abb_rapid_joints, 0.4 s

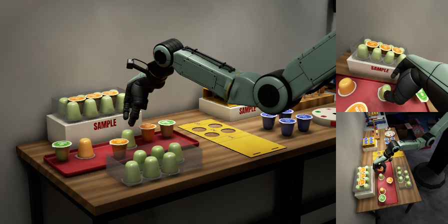R joints 10 43 64 -9 -67 41, 862 -138 97, 21 22 -95, 71 -70 0, 28, tips 19 24 148, 20 89 150, 8 53 89, -13 48 79. Torso joints 624. Camera 9 1258 588, 44 -85 -28, -89 -46 -1
MoveAbsJ [10.2,43.0,63.8,-8.8,-67.2,41.1], vmax, fine, tool0;
g_MoveTo 27.6;
Set_thumb [19.1,24.1,148.5];
Set_index [19.8,88.9,149.8];
Set_middle [8.3,52.6,89.2];
Set_ring [-13.5,48.1,79.5];
Set_torso [624.5];

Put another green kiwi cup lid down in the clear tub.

MoveAbsJ [9.8,42.4,59.1,-9.5,-62.0,42.4], vmax, fine, tool0;
g_MoveTo 26.8;
Set_thumb [19.1,25.1,148.5];
Set_index [18.8,87.9,149.8];
Set_middle [8.2,52.6,89.3];
Set_ring [-13.5,48.2,79.1];
